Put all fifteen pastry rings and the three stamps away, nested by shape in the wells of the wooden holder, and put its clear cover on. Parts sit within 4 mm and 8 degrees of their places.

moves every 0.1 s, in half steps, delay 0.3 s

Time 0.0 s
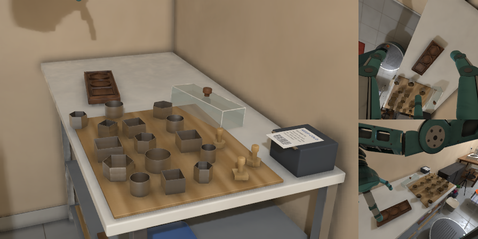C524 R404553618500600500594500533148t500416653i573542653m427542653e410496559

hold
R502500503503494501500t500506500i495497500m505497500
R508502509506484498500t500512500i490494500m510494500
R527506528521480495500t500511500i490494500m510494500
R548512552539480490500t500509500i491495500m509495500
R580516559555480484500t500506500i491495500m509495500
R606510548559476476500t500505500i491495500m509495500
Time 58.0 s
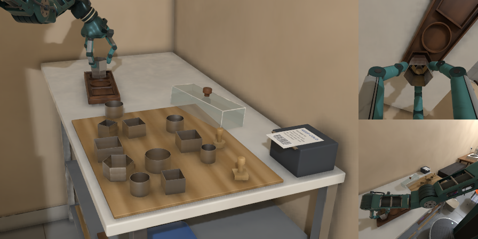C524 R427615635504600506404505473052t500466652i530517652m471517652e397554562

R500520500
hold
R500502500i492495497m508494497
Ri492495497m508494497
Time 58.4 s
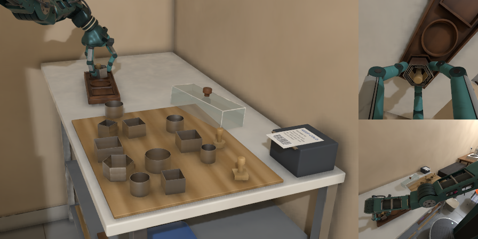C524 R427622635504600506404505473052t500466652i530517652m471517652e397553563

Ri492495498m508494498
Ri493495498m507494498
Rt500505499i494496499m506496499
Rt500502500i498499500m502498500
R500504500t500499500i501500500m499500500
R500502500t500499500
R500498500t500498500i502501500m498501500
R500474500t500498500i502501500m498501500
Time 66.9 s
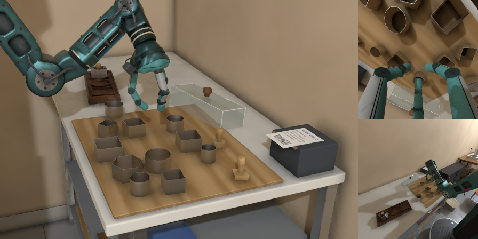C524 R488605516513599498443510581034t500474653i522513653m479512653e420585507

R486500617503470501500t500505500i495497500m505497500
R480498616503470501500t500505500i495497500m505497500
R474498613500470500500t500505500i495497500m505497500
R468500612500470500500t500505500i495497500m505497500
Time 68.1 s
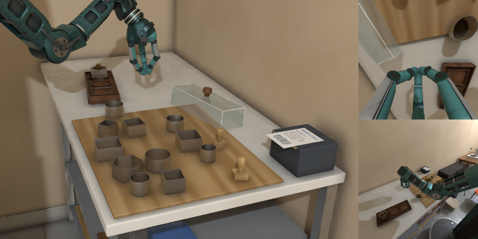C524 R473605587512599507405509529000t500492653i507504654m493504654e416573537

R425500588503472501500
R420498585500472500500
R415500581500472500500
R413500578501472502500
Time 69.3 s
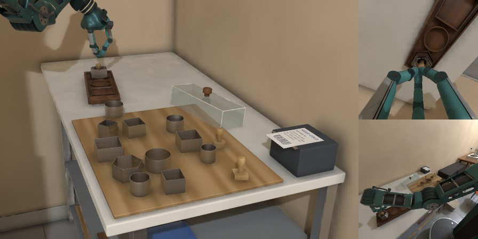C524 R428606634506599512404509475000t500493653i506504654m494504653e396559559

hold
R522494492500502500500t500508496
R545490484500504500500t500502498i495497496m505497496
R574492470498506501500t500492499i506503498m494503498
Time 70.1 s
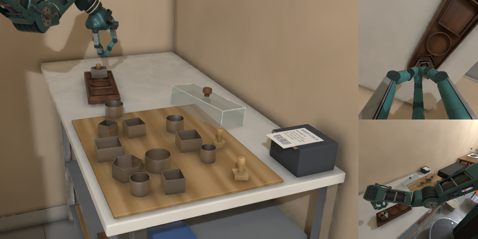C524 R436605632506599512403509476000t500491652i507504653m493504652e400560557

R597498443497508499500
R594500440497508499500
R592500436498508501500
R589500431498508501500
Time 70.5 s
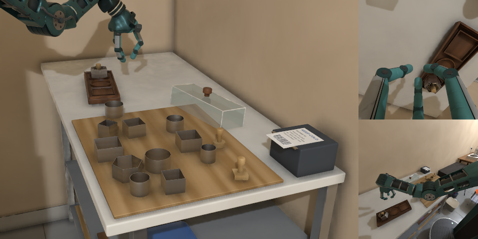C524 R457605622505599510402507481029t500477652i520511653m481511652e411561553

R586500428497508502500
R582500426497508502500
R583500423497508499500
R578500419497508499500
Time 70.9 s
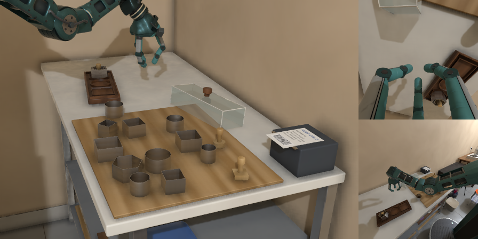C524 R476605608505600508401506487030t500477652i520512653m480511652e420562547

R574500417498508501500
R569500413498508501500
R567500410498508501500
R564500407498508501500
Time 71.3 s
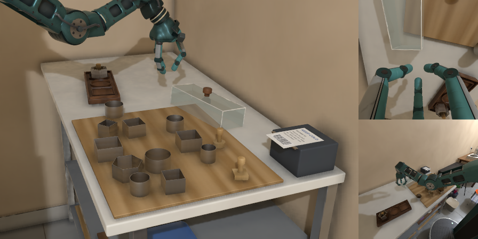C524 R493605592504600506400505492030t500477652i520512653m480511652e429562539

R562500406497508502500
R557500402497508502500
R552498403498508501500
R547500399497508499500
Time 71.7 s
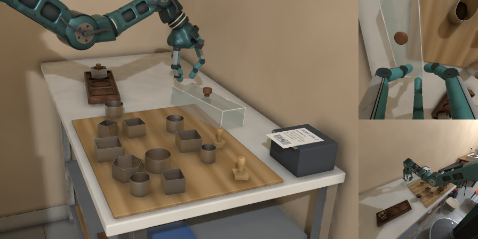C524 R507605574503600505400503498030t500477652i520512653m480511652e437563531

R545500396497508499500
R540500397498506501500
R538500396498506501500
R533500392497508502500
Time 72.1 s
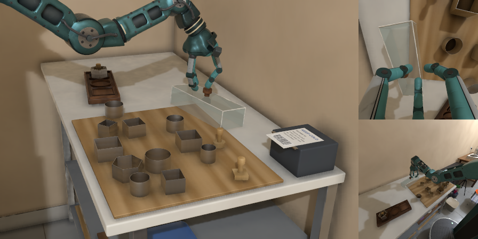C524 R518605553502600503400502504030t500477652i520512653m480511652e442563521

R527502391497508502500
R523510396498508501500
R518522407498508501500
R511530432
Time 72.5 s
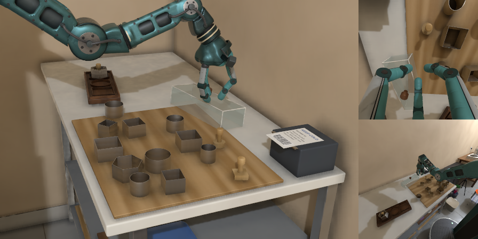C524 R526605531501600502400501509030t500477652i520512653m480511652e447564511

R505532458498502501500
R502522482
R501510494
hold
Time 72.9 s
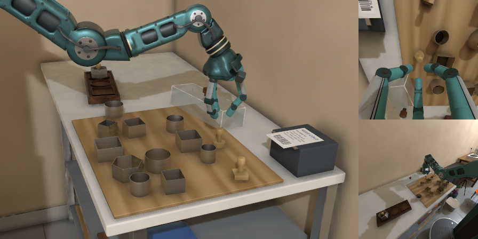C524 R530609512500600501401500514030t500477652i520512653m480511652e448564502

hold
hold
R500522500499502498500t500504500i495497500m504498500
R498544501
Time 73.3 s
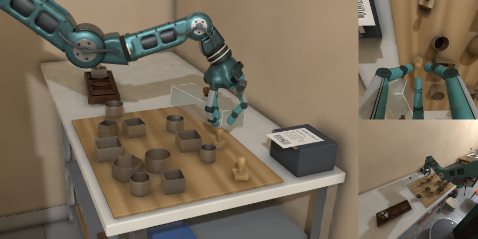C524 R530612509500600500401500514030t500477652i520512653m480511652e448565501

R498542501t500504500i495497500m504498500
R501524502t500504500i495497499m504497500
Rt500504500i495497500m504498500
Rt500504500i495497500m504497500
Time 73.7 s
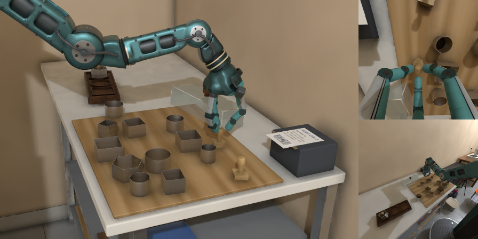C524 R530618509500600500401500515022t500480652i516509653m483510652e447566501

Rt500504500i499500500m502499500
Rt500501499i497498498m503498498
Rt500504498i493496496m508496496
Rt500506497i490494495m510495495
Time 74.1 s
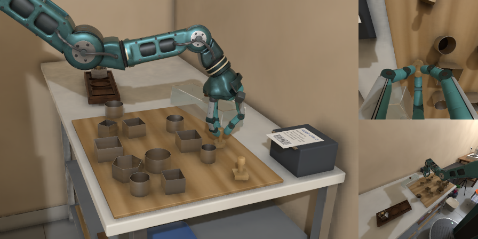C524 R530620510500600500401500515015t500484653i513507653m486508653e447566501

R500494500i491495495
R500482500
R500468500
R500452500
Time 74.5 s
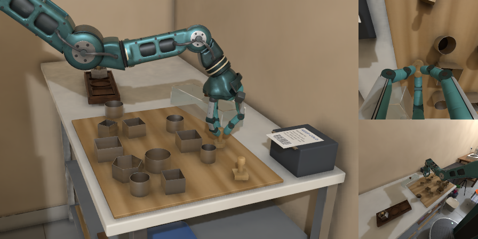C524 R530620510500600500401500515013t500485652i512507652m487508652e447566501

R500446500
R498452501
R498466501
R500482500
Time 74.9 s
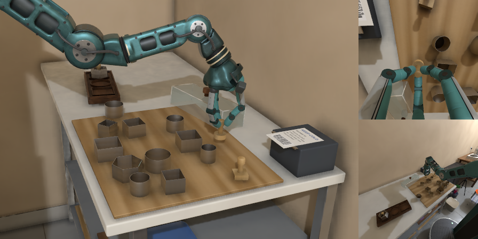C524 R530612510501600500401501515013t500485652i512507652m487508652e448565501

hold
hold
hold
R495484518500498500500
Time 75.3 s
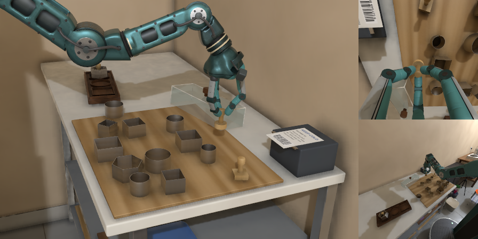C524 R530606510501600500401501515013t500485652i512507652m487508652e449564501

R490468538500496500500
R483454567500492500500
R474454586500488500500
R466468602500486500500
R461486605500486500500
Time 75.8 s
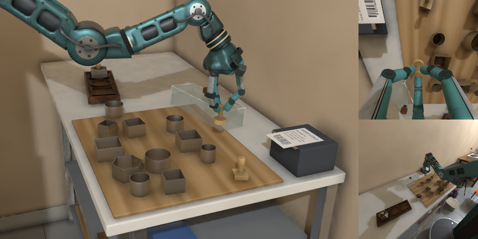C524 R529603513501600500401501513013t500485652i512507652m487508652e449564503

R455496607499486503500
R451500605501488502500
R447500602500488500500
R443500600500486500500
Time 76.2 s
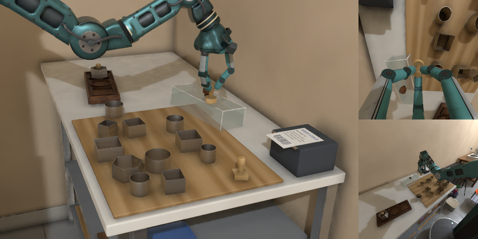C524 R523596533501600500400501504013t500485652i512507652m487508652e447563513

R441500597501486502500
R436500593501486502500
R432500591500486500500
R428500589500486500500
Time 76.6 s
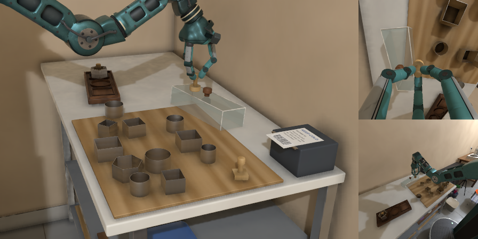C524 R512596554501600499400501495013t500485652i512507652m487508652e441564523

R423500585501486502500
R419500583501486502500
R418500579500486500500
R416500575500486500500
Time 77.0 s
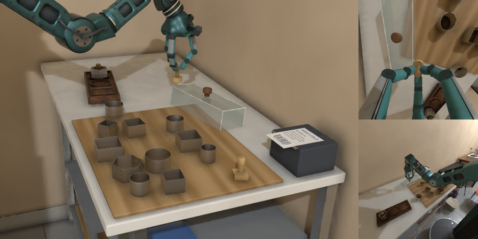C524 R498596573501600499401501485013t500485652i512507652m487508652e434565532

R411500571501486502500
R407500567501486502500
R404500562500486500500
R402498558500486500500
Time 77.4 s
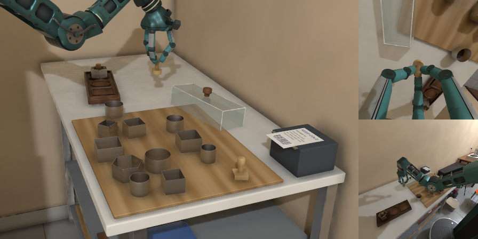C524 R481596590501600500403500475013t500485652i512507652m487508652e425566539

R399498555501486502500
R399500551501486502500
R395504546500486500500
R398512539500486500500
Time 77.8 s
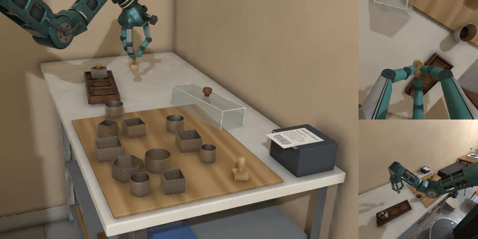C524 R461596603501600500406500465013t500485652i512507652m487508652e415567545

R420540529500488500500t500506497i493496496
R449566518501492502500
R477570509499496503500
R494554502
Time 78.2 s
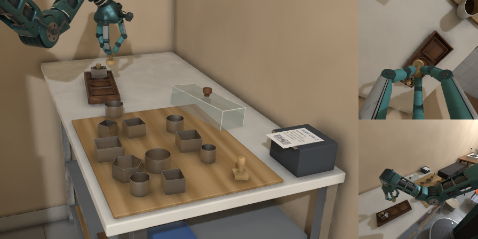C524 R440597613501600500410501456013t500485652i512507652m487508652e404568549

R500530500
hold
R500502500
hold
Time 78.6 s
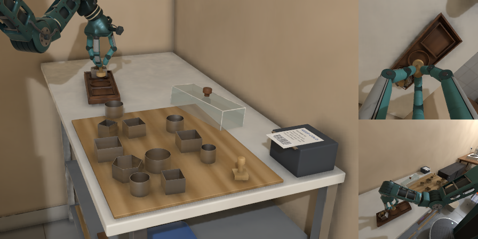C524 R433610616500600500412500452013t500485652i512507652m487508652e400571547

hold
hold
R498510497502500499500
R495520496502500496500
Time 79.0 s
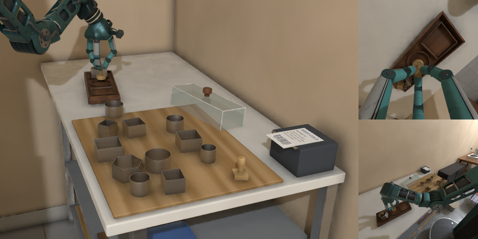C524 R433612616500600500412500452013t500485652i512507652m487508652e400572546

R495524496
R499522498
R502516499
R503508501
hold
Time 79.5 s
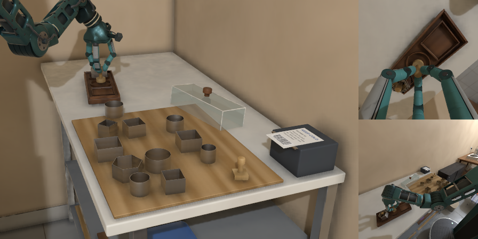C524 R432615615501600501412502452013t500485652i512507652m487508652e399574544

hold
R498502501t500504498i494497497m506496497
Rt500501499i498499499m502499499
Rt500499500i501500500m499500500
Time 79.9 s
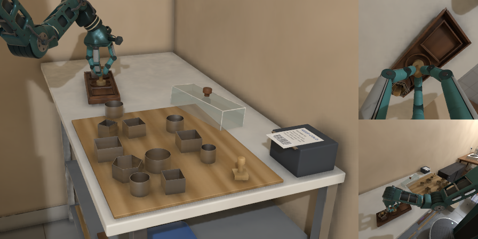C524 R433617615501600501412502452013t500485652i512507652m487508652e399574544

R500500500t500499500i501501500m499501500
Rt500498500i502501500m498501500
R500494500t500498500i502501500m498501500
R502474499t500494500i506503500m495503500
R509456496500502500500t500489500i510506500m491505500
R540456484500510500500t500485500i514508500m487507500
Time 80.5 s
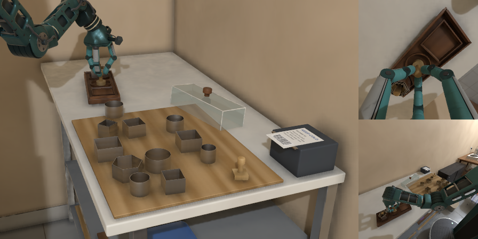C524 R433617615501600501412502452017t500483652i514508652m485509653e399574544

R573468469500518500500
R595484458500522500500
R601494452500522500500
R599500446500524500500
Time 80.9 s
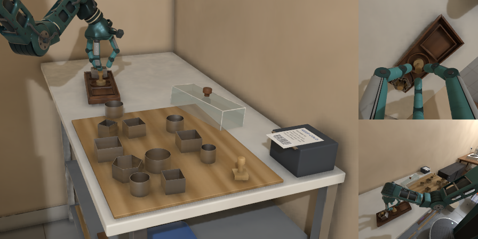C524 R436610614501600501411502455036t500473652i522513652m477513653e401573545

R596500441500524500500
R592500436500524500500
R590500433500522500500
R586500431500522500500
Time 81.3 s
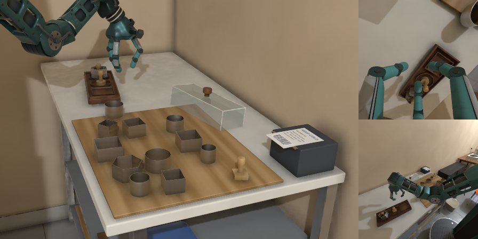C524 R456608604501600501405501470051t500466652i529517652m471517653e410572542

R584500428499524498500
R581500424499524498500
R578500419499524498500
R574500417500522500500
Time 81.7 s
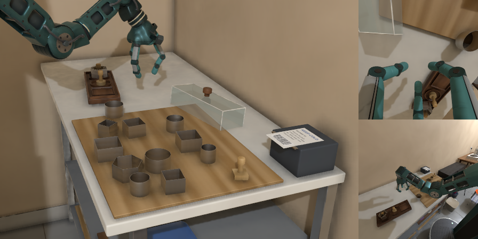C524 R474608590501600501401501486051t500466652i529517652m471517653e419572537

R570500415500522500500
R567498410500524500500
R563498408497524499500
R559500406497522499500
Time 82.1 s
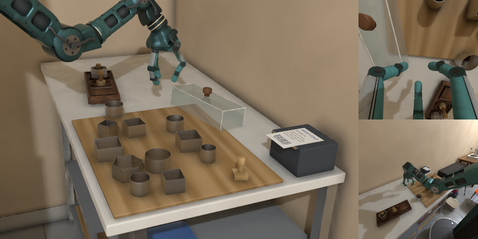C524 R491608574501600501400501503051t500466652i529517652m471517653e427571531

R555500404500522500500
R550500400500524500500
R545498400500524500500
R540500397499524498500
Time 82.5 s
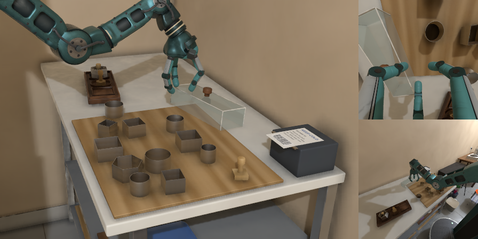C524 R504608555501600500402501520051t500466652i529517652m471517653e434570523

R536500395499522498500
R532500395500522500500
R530500392500524500500
R524500391498524501500
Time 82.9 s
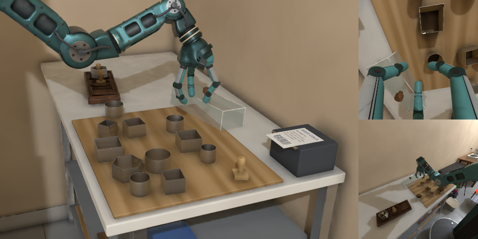C524 R514608534500600500407500536051t500466652i529517652m471517653e439570514

R518504393498522501500
R513516399500522500500
R510530408500520500500
R505534433499514498500
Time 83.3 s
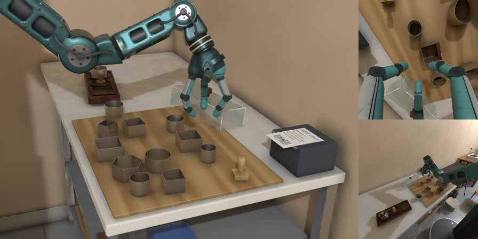C524 R520608511500600500414500551051t500466652i529517652m471517653e443570505

R503532459497510499500
R499522481
R500510493
hold
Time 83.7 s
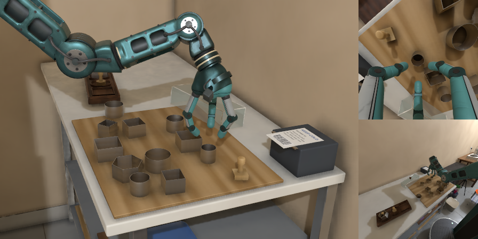C524 R522613493500600501422500562051t500466652i529517652m471517653e444570496

hold
hold
R499522503t500504501i496497500m505497500
R499544503
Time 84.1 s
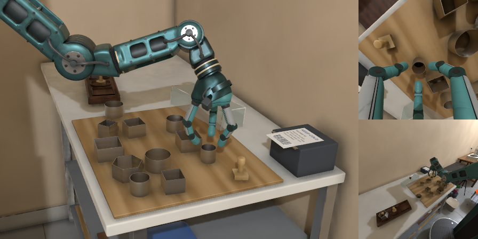C524 R522616490500600500423500564051t500466652i529517652m471517653e444570495

R497548502t500504500m505497500
R498534501t500506500i496497500m505497500
R498518501t500506500i496498500m505497500
R500506500502500499500t500505500i496497500m505497500
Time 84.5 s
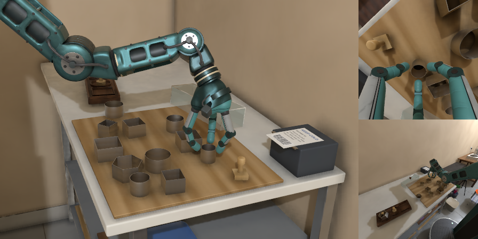C524 R522622490500600500423500564043t500470653i526515652m475515653e443571495

Rt500501500i498499500m501500500
Rt500504498i496497498m505497498
Rt500507497i492495496m509495495
R500500500t500508497m510494495
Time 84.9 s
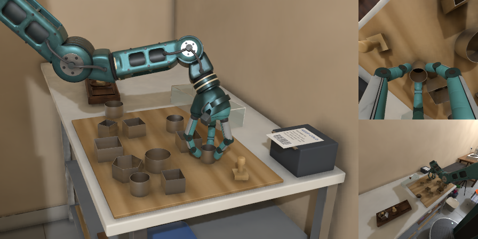C524 R522625490500600500423500564035t500474653i523513653m478513653e442572495

R500494500m509495496
R500480500
R500466500
R500452500
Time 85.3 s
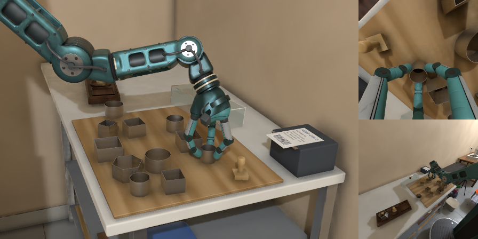C524 R522625490500600500423500564033t500475652i522513652m479512652e442572495

R500446500
R500452500
R500466500
R500482500
